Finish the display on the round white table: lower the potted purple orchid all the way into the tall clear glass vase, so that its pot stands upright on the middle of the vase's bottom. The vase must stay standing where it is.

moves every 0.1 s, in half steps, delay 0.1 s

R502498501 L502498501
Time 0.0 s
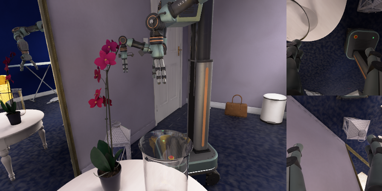C516 R461538589500600500514500401126t500425646i512574647m488574647e537500600 L515532432500600500486500599126t500575645i512426647m488426647e581437407

R502504501 L503502502e500506500
R501518503e500520500 L503516502e500518500
R501536503e499534502 L502534501e505544503
R502546501e500544500 L501544503e512568507
R502544501e500544500 L501544503e510564506
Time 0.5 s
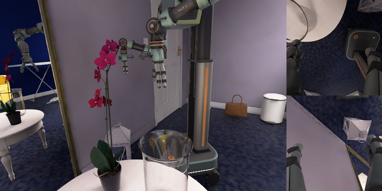C516 R461544589500600500515500401126t500425646i512574647m488574647e537504600 L515538432500600500486500599126t500575645i512426647m488426647e582442408

R503538502e500544500 L502538501e495532497
R502522504e497532501 L502520501e485502491
R501508503
hold
R502498501 L503498502
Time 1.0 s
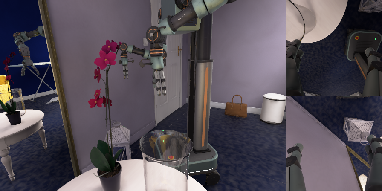C516 R460551589500600500515500401126t500425646i512574647m488574647e537513600 L515544432500600500486500599126t500575645i512426647m488426647e581449407

hold
hold
L498502499501500503500t500492500i500508500m500508500
L492508498500500507500t500488500i500512500m500512500
L483516494503500514500t500489500i500512500m500512500
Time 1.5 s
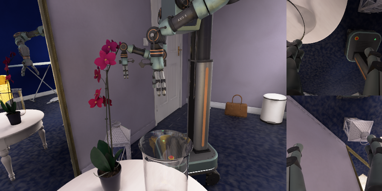C516 R461551589500600500515500401126t500425646i512574647m488574647e537512600 L515545432499600500486499599124t500571646i512430647m488430647e582450407

L474524489504500521500t500491500i500511500m500511500
L467532485504502528500t500493500i500511500m500511500
L460538481503502534500t500494500i500511500m500511500
L458538477503500537500t500494500i500511500m500511500
L461536476502500539500t500494500i500511500m500511500
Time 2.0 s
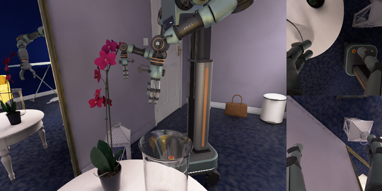C516 R461551589500600500515500401126t500425646i512574647m488574647e537512600 L505554428476597504487493599093t500558646i512448647m488448647e587457410

L464534478500498539500t500493500i500511500m500511500
L467530480498498541500t500492500i500511500m500511500
L469526481497496540500t500491500i500512500m500512500
L473524483495494539500t500491500i500512500m500512500
L474522484495492539500t500491500i500510500m500510500
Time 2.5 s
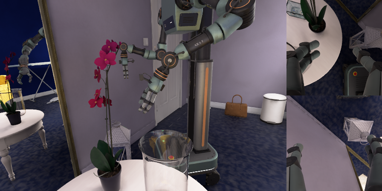C516 R461551589500600500515500401126t500425646i512574647m488574647e537512600 L495562422443582503489489599066t500547646i512464647m488464647e595470419

L478520487493492538500t500491500i500506500m500506500
L479518488492490537500t500489500i500504500m500504500
L480516490491488534500t500489500
L484512492490488529500t500494499i500506499m500506499
L488508497491490523500t500497500i500500499m500500499
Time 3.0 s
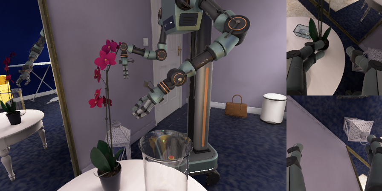C516 R461551589500600500515500401126t500425646i512574647m488574647e537512600 L488567418420560492484491598043t500532646i512472647m488472647e600486434

L489510498492490521500t500498500i500499500m500499500
L487510494489486522500t500498500
L485510493488482523500
L485508493487480525500
L484508495486480524500
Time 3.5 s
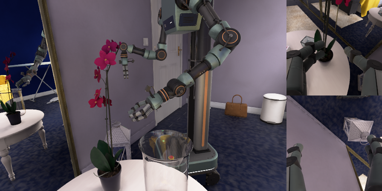C516 R461551589500600500515500401126t500425646i512574647m488574647e537512600 L484569416412541477473496596040t500529646i512472647m488472647e598497446

L483506497484480523500
L483504497485478521500
L483502497485476521500
L484500500486476520500
L485498502487476518500
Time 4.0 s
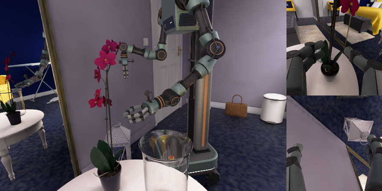C516 R461551589500600500515500401126t500425646i512574647m488574647e537512600 L479570414412518455455501589040t500529646i512472647m488472647e588506459

L486498503486478515500
L491498504488482512500
L494498506492484509500
L496496507494488506500
L498496503496494502500
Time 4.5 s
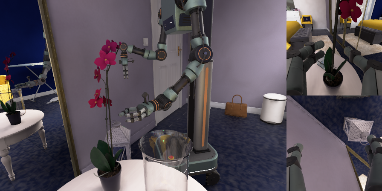C516 R461551589500600500515500401126t500425646i512574647m488574647e537512600 L476570415420502440440504580040t500529646i512472647m488472647e577511468

hold
L500498500
hold
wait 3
L503496502
hold
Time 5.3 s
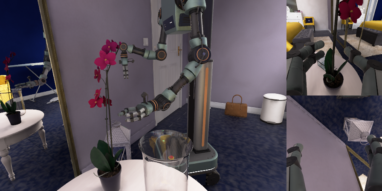C516 R461551589500600500515500401126t500425646i512574647m488574647e537512600 L476569415421501438438504579040t500529646i512472647m488472647e575512469

hold
hold
L497500498t500495500i500505500m500505500
L494502494
L488506488t500495500i500505500m500505500
L482510484503498499500t500495500i500505500m500505500
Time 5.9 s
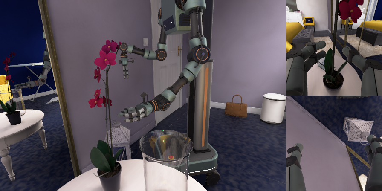C516 R461551589500600500515500401126t500425646i512574647m488574647e537512600 L475570414421501438438504579033t500525646i512476647m488476647e574512469

L471512478504498498500t500497499i500503499m500503499
L464514471505500496500t500489497i500508498m500508498
L460510469503500495500t500497499i500503499m500503499
L460504469503500495500t500491497i500507498m500507498
L465500472t500500501i500500501m500500501
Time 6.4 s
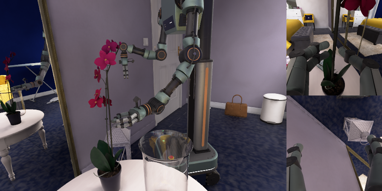C516 R461551589500600500515500401126t500425646i512574647m488574647e537512600 L466573407422505438438504578018t500517644i512482645m488482645e562511465

L474498477t500503501i500498501m500498501
L483496485t500505502
L491498492
hold
hold
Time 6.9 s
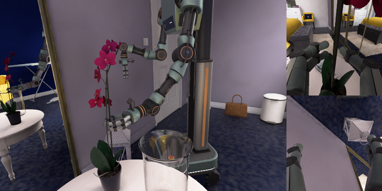C516 R461551589500600500515500401126t500425646i512574647m488574647e537512600 L460574402422506438438504579021t500519645i512481646m488481646e552509463

hold
Lt500496500i500504500m500504500
hold
Lt500496500i500504500m500504500
Lt500496500i500504500m500504500
Lt500496500i500504500m500504500
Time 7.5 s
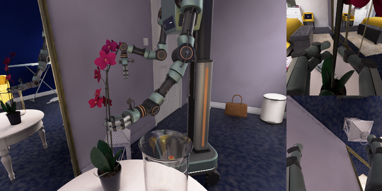C516 R461551589500600500515500401126t500425646i512574647m488574647e537512600 L460574402422507438438504578014t500516645i512485646m488485646e552509462

Lt500496500i500504500m500504500
Lt500496500i500504500m500504500
Lt500496500i500504500m500504500
Lt500496500i500504500m500504500
Lt500496500i500505500m500505500
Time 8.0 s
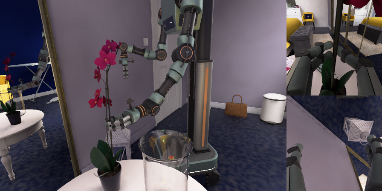C516 R461551589500600500515500401126t500425646i512574647m488574647e537512600 L460574402422506438438504578003t500510645i512490646m488490646e552509463

Lt500501500i500502500m500505500
Lt500496498i500503498m500503498
Lt500486493i500510495m500509495
Lt500477488i500515492m500514492
Lt500477487i500517492m500516492
Li500518491
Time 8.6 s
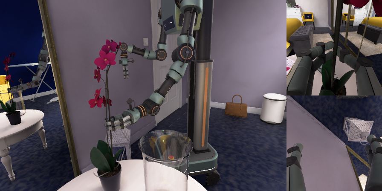C516 R461551589500600500515500401126t500425646i512574647m488574647e537512600 L461574402422507438438504578000t500506644i512492646m488495645e552509463

Lt500483489i500519490
Lt500483490
hold
L502494501
L502490501
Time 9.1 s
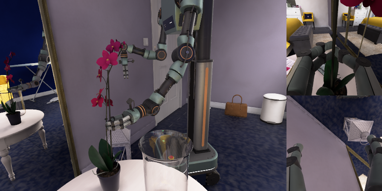C516 R461551589500600500515500401126t500425646i512574647m488574647e537512600 L460574402422507438438504579000t500504643i512492646m488495645e552509463

L500480500
L502472501
L502466501
L502464504i500515493
L501468503
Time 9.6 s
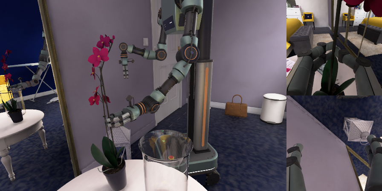C516 R461551589500600500515500401126t500425646i512574647m488574647e537512600 L460569402422507438438504578000t500504643i512495645m488495645e558510462

L502476501
hold
L502492501
hold
hold
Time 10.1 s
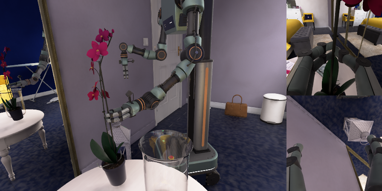C516 R461551589500600500515500401126t500425646i512574647m488574647e537512600 L460565402422507438438504578000t500504643i512495645m488495645e563510462

hold
L503490502500498500500
L505480503499496502500
L508466502499494502500
L511452504500490504500
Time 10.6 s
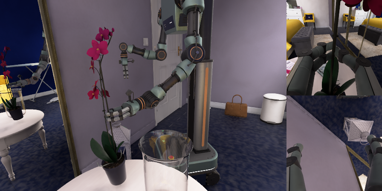C516 R460551589500600500515500401126t500425646i512574647m488574647e537512600 L461563402423506437437504578000t500504643i512495645m488495645e565510462

L515434507499488506500
L517420510497484505500
L520404510496480507500
L522396511495480509500
L525390513495478509500
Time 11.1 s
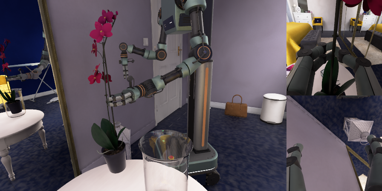C516 R461551589500600500515500401126t500425646i512574647m488574647e537512600 L465545404431502427427502569000t500504643i512495645m488495645e575510463

L525386513495476509500
L527386509496476507500
L527390502495478504500
L532392494496478502500
L542398485497476501500
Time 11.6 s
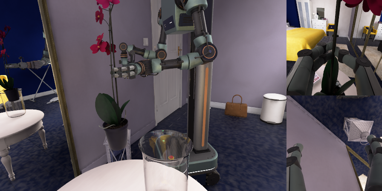C516 R461551589500600500515500401126t500425646i512574647m488574647e537512600 L472517405448496415415500552000t500504643i512495645m488495645e581510464

L561414476499476502500
L578434468499476502500
L592456460497474501500
L599474457497474501500
L596488457499476502500
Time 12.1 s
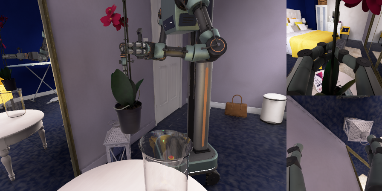C516 R461551589500600500515500401126t500425646i512574647m488574647e537512600 L489497398467496406406500533000t500504643i512495645m488495645e588503450

L590494459499478502500
L580498464497480501500
L570500470497482501500
L554504477499486502500
L540508484
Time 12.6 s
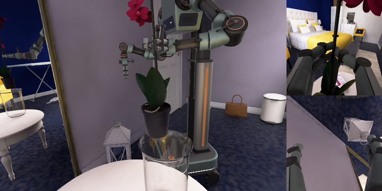C516 R461551589500600500514500401126t500425646i512574647m488574647e537512600 L512497387485496401401500515000t500504643i512496645m488495645e597484430

L525510489499496502500
L514508497
L506504501500498500500
hold
hold
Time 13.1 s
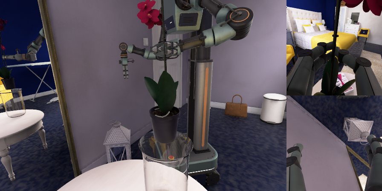C516 R461551589500600500515500401126t500425646i512574647m488574647e537512600 L518500385489496401401500511000t500504643i512496645m488495645e599480427

hold
hold
hold
L502494504
hold
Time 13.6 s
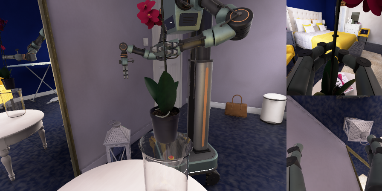C516 R461551589500600500515500401126t500425646i512574647m488574647e537512600 L518500385489496401401500511000t500504643i512496645m488495645e599480427

hold
hold
L501502503
L501512503
L502528501497500501500
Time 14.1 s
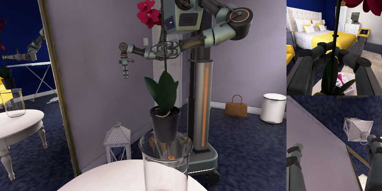C516 R461551589500600500515500401126t500425646i512574647m488574647e537512600 L517500385489496401401500511000t500504643i512496645m488495645e599481428

L502544501
L503562499495500501500
L502578501
L502592501
L501596503
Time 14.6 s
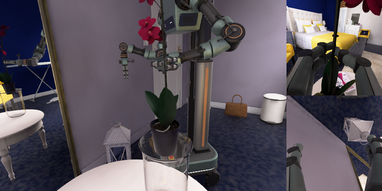C516 R461551589500600500515500401126t500425646i512574647m488574647e537512600 L517514384489493401401500511000t500504643i512496645m488495645e599494443

L501596503
L502598504
L503596502
L502596501
L502592501
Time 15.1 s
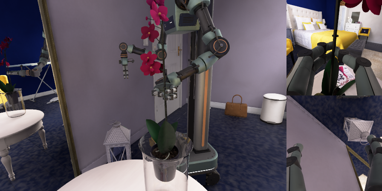C516 R461551589500600500515500401126t500425646i512574647m488574647e537512600 L517542384489493401401500511000t500504643i512495645m488495645e591505458

L502590501500500500500
L502576501
L503562502
L503546502
L502534501500500500500
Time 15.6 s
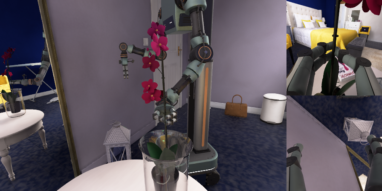C516 R460551589500600500515500401126t500425646i512574647m488574647e537512600 L517564384489492401401500511000t500504643i512495645m488495645e574511464

L502524501
L502518501
L502510501
L502504501
hold
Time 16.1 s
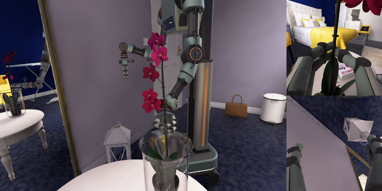C516 R461551589500600500515500401126t500425646i512574647m488574647e537512600 L517572384489492401401500512000t500504643i512496645m488495645e564511464

L502500501
hold
hold
L502500501t500487493i500511495m500511495
Lt500495498i500504499m500504499
Lt500501500i500499500m500499500
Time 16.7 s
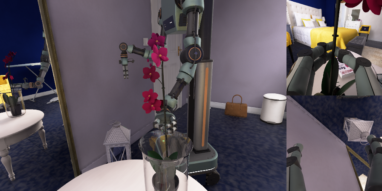C516 R461551589500600500515500401126t500425646i512574647m488574647e537512600 L517572384489492401401500511000t500505644i512495645m488495645e563511464

Lt500502500i500498500m500498500
Lt500503500i500497500m500497500
Lt500504500i500496500m500496500
Lt500511500i500490500m500490500
Lt500512501i500491501m500491501
Lt500510501
Lt500504501
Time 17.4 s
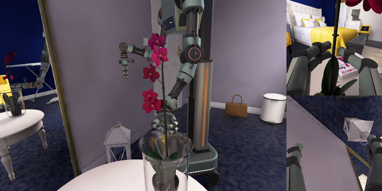C516 R461551589500600500515500401126t500425646i512574647m488574647e537512600 L517572384489492401401500511015t500517644i512485646m488485646e563511464

Lt500505501i500494501m500494501
L503498507t500512500i500486500m500486500
L503498514t500520500i500478500m500479500
L506498525t500519500i500480500m500480500
L504496535i500486500
